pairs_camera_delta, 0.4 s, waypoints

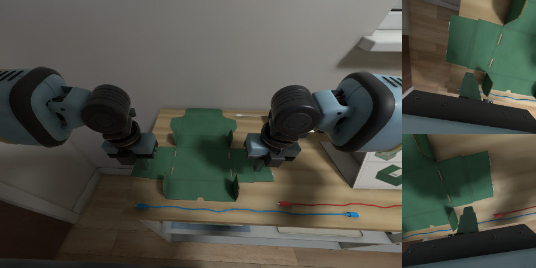R 165 96 418, -2 67 74, 100 5 -2, 0. L -168 93 424, 2 67 74, 100 1 -4, 0. Base. Camera 454, 0 -67 -74

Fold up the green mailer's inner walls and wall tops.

R: position x=+83 y=-13 z=+50 rotation rx=-0.5 ry=+5.6 rz=-5.1 | L: position x=-77 y=-22 z=+57 rotation rx=+0.5 ry=-5.2 rz=+4.7
